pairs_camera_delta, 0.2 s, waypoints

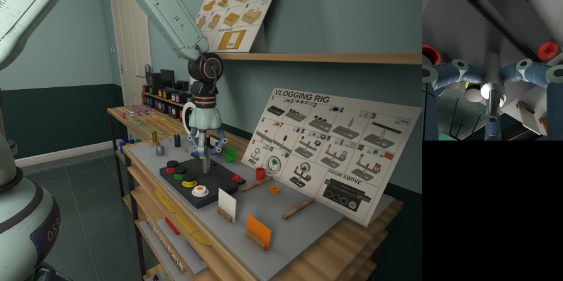R -16 44 677, 0 94 35, 75 23 -62, 19, tips 0 -18 132, 15 8 133, -15 9 132. Base. Camera 1195, 1 -94 -35

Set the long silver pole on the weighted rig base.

position x=-1 y=-1 z=+0 rotation rx=-0.2 ry=+24.8 rz=+9.4 grip=-15 thumb thumb_x=+0 thumb_y=+8 thumb_z=-4 index index_x=-15 index_y=-7 index_z=-10 middle middle_x=+14 middle_y=-7 middle_z=-10 | base forward=+0 left=+0 turn_left=+0.0
